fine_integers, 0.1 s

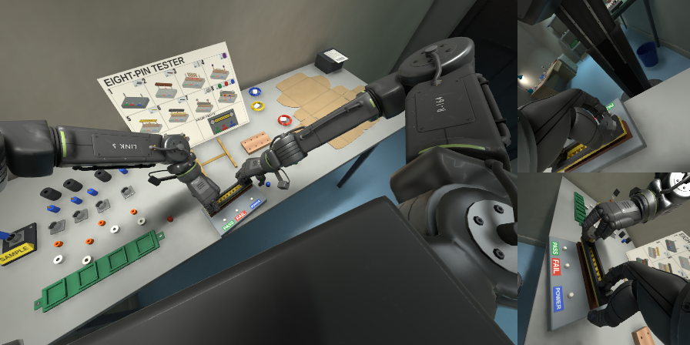R 386 -122 885, 1 2 -100, 49 87 2, 42, tips 13 12 104, 20 65 105, 5 67 105, -8 34 55, -18 33 50. L 368 27 887, 0 0 -100, 92 40 0, 19, tips 14 -23 104, 19 -55 105, 5 -55 104, -8 -36 47, -18 -35 43. Base. Camera 115 -29 1432, 47 -21 -86, -40 -92 0
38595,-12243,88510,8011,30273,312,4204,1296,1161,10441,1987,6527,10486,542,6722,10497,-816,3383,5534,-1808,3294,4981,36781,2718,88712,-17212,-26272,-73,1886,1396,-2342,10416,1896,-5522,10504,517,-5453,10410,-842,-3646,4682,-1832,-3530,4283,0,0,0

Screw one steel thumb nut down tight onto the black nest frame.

38512,-12455,87857,8109,30341,10,4138,1304,1173,10441,1988,6629,10488,510,6547,10619,-820,3387,5532,-1794,3295,4988,36763,2821,88761,-17547,-26033,-76,377,1418,-5296,9104,1725,-3812,9894,504,-4240,9883,-856,-3628,4653,-1792,-3450,4289,-3,6,2
